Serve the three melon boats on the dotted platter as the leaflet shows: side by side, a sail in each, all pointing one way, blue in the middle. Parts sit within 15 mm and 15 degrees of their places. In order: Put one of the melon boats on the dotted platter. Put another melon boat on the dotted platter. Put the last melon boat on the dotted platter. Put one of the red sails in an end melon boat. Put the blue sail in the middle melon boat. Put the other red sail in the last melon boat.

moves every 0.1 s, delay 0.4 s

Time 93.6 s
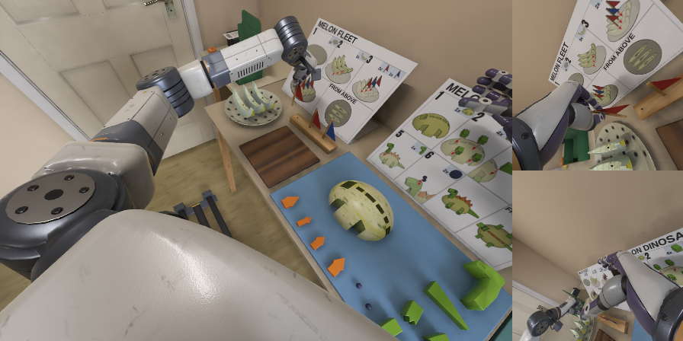C555 R603552332434504575575497567096t515488623i521606624m504606625r487607622l472604602e625596210 L534596411485594531421508439000t515461624i516445625m506456572r490460564l478460557e448567347

L463503528500502499500e486496498
L472513522
L482522514500501500500
L492523507
L497517502
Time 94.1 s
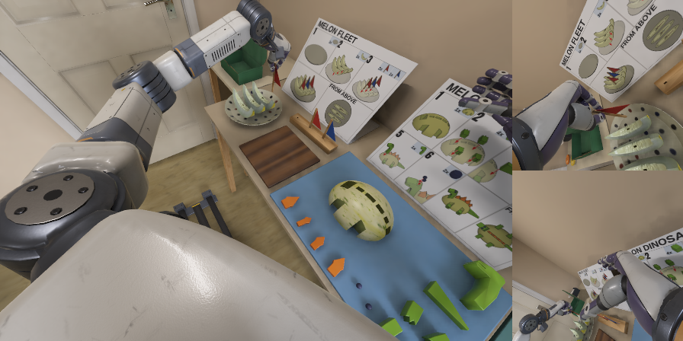C556 R603552332434504575575497567096t515488623i521606624m504606625r487607622l472604602e625596210 L514592427489594531418509444000t515461624i516445625m506456572r490460564l478460557e438564346

L500510500
L500504500
hold
hold
hold
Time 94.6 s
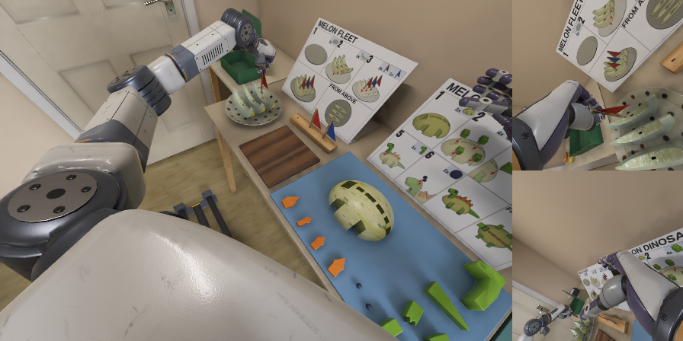C556 R603552332434504575575497567096t515488623i521606624m504606625r487607622l472604602e625596210 L505601433490594531417509445000t515461624i516445625m506456572r490460564l478460557e436567345

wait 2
L503502494
L506504489
L505505492
L502504499
L500504503
